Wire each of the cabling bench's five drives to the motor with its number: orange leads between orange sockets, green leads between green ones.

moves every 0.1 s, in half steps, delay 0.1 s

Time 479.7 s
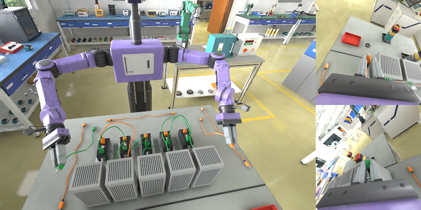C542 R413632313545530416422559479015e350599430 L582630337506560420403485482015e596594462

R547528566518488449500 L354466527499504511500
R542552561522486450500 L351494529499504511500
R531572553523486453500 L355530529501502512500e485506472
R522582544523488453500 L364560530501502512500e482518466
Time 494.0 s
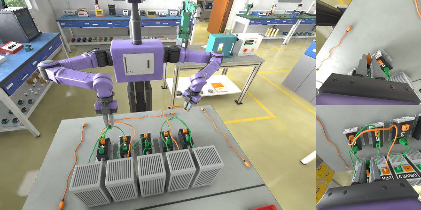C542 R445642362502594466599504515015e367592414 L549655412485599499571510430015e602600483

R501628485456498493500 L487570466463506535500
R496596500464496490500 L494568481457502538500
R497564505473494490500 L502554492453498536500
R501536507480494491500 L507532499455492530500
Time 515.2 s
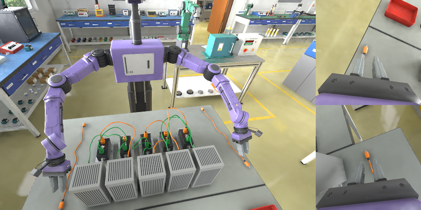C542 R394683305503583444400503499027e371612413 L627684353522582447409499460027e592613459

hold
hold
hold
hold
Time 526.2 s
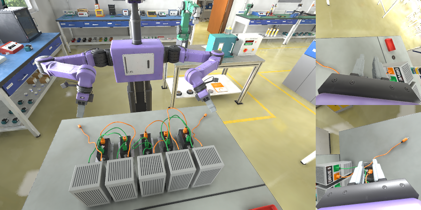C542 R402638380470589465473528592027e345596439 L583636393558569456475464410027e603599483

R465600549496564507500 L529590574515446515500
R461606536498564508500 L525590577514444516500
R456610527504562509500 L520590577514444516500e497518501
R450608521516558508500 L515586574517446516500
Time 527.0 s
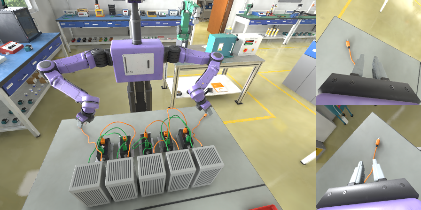C542 R387673393449585508540515590027e348602434 L591667418556582508540482410027e602603483

R466546525538546488500 L506566557519462508500
R471538530525542491500 L504564556517462507500
R473534533513534498500 L501560553514464508500
R477528535497524505500 L502548544511468506500
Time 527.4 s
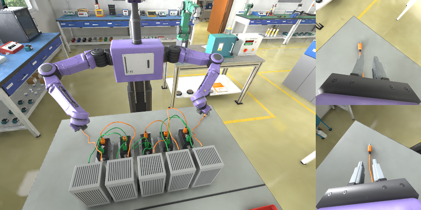C542 R380682397460582541564493576027e350605432 L592679428548582530561493421027e602605482

R480522533488514510500 L502536535508474506500
R488512523486506509500 L500520521
R494506511
hold
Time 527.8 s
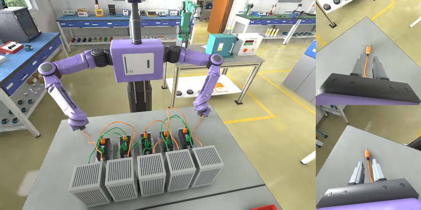C542 R376687403461582543573499569027e347605436 L592686435539582542573500432027e602606481

hold
hold
L500500500
hold
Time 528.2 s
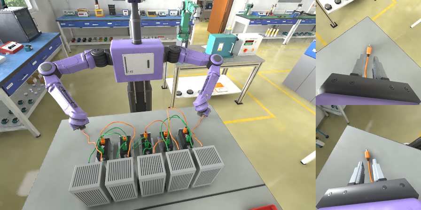C542 R376687403461582542573500569027e347605436 L592687435539582542573500432027e602606481

hold
R497500501
hold
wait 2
R487514511509502509500 L510514510509500491500e498514492
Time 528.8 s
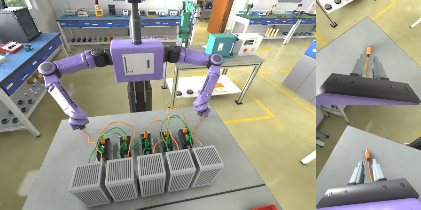C542 R376687403461582542573500569027e347605436 L592687435539582542573500432027e602606481

R474526523517504516500 L520526522517502484500
R468536531523504521500 L528536528522502480500
R471534530521502520500 L528534528520500479500
R478528524517500516500 L524528524516500483500
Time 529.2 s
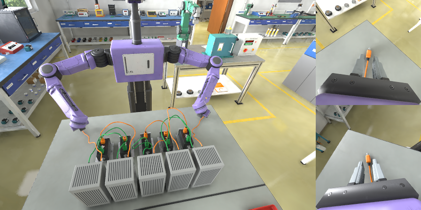C542 R372690406456576549574500567027e348607434 L594690438545575548573500431027e601609479

R483518518512500511500 L516518517511500488500
L508510511
R495504504 L503504506504500497500
hold
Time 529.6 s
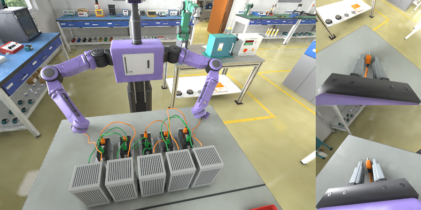C542 R369694410450567555574500567027e351609431 L598694441551567554573499431027e600611476

hold
hold
R502500501500500500473 L500500500500500500473
hold
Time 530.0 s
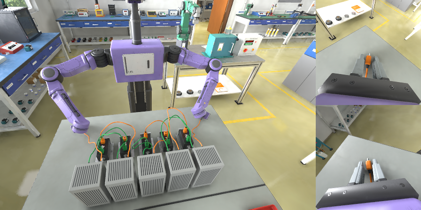C542 R369695410450567555574500567025e351609431 L598694442551567554573500431022e600611475

hold
R500500500
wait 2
R503474495499500497500 L498482499499500502500
R510446490497498494500 L496462498497500505500
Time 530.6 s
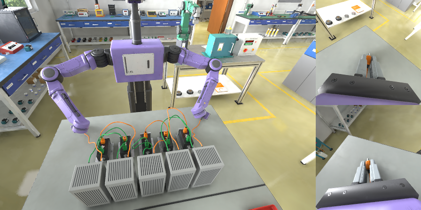C542 R369694410450567555574500567015e351609431 L598694442551567554573500431015e600611475

R526414480491496484500 L489444494492500511500
R546398473485494474500 L476438490488502518500
R573390469479490464500 L450430475481504526500
R596392469475486457500 L420422462477506535500
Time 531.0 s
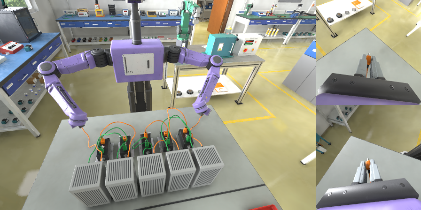C542 R375680406457576549572496569015e348604435 L595685440546574550572502431015e601607480

R612406473474486455500e490480519 L397418447471506541500
R620420478475486453500e497486510 L382416442468506544500
R625434483476486451500e497492501 L374418440467504546500
R628442484475484448500e498492499 L366420440465504549500
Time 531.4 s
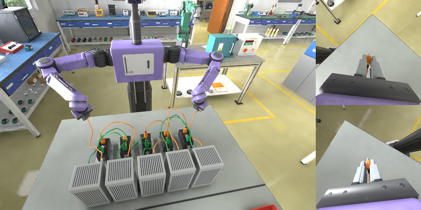C542 R394663401476592532564490576015e345599439 L577670431528590533568506427015e603603484

R630454490474482447500 L365426444462506550500
R629466496474482447500 L363436447462506550500
R627482500472480447500 L362454456462506550500
R625498503472480447500 L362474461461508552500
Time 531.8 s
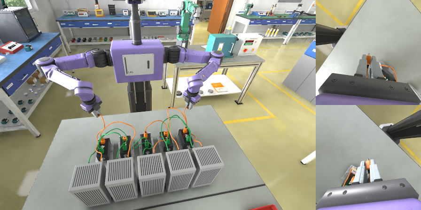C542 R416656400503599516551485585015e345598438 L554658422501599512564509423015e603600483

R622518506472478447500 L365500464461508552500
R614534506472478447500 L368524466461510552500e498524508
R606548502472478447500e496530507 L379544467459510551500e499522506
R594556498472478447500 L391556467459510551500e499536511
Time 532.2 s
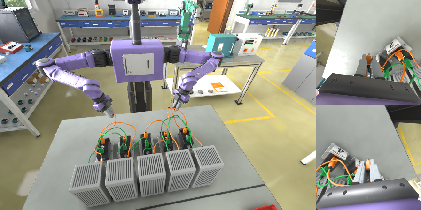C542 R437659401532595502534486593015e345599438 L530659416471595490557509418015e603601483

R574556492470480450500 L415556468460508545500e500534513
R554546483470484455500 L437548469463506539500e498532512
R534532470474490464500 L465534463470504527500e498522504
R521520457478494473500 L489522453477502517500e495514488
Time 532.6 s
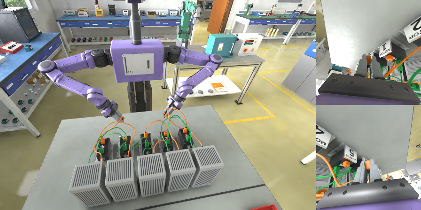C542 R450668399558581493520494598015e345604440 L516668410447580472551504414015e602607484

R516512427486498484500 L505514426486502509500e492514464
R518508403 L516510402e485518442
R517504400 L517506400e483520439
R515502413 L516504414
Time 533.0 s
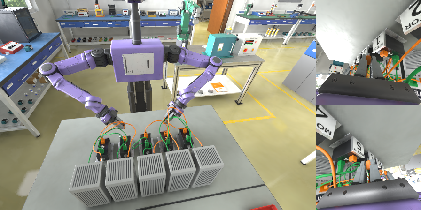C542 R453670386566574488518500598015e347607436 L516670397442575467549500413015e601609479

R510502435 L511502436
R507500454 L508500455
R503500472 L505500473
L503500486
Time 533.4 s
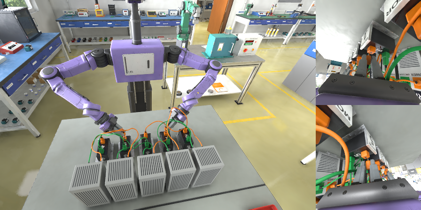C542 R455670375566574488518500598015e352608429 L518670386442575467549500413015e598612471

hold
hold
hold
hold
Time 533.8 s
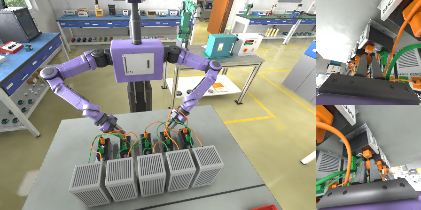C542 R455670374566574487519500598015e353608428 L518670385442575467549499413015e598612470

hold
R500502500 L500502500
R500506500 L500506500
R500510500 L500512500
R500514500 L500516500
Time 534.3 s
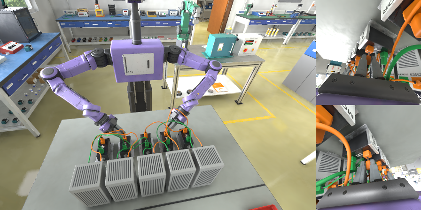C542 R455671374566574487519500598015e353608428 L518671385442575467549499413015e598612470

R501518498e503512499 L501518498503500499500
R502520496501500503500e507514495 L499520497
R502516496 L501518498
hold
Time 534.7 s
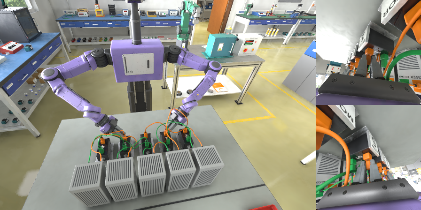C542 R455673374566574487519500598015e353610428 L518673385443575467550500413015e597613469

hold
hold
R500514496 L500514496
R501520494501500503500 L500520496502500496500
R501522494 L500522496
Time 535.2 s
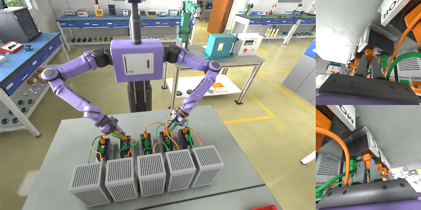C542 R455674374566574487519500598015e354610428 L518674385442575467550500413015e597613469

L501524494
hold
hold
hold
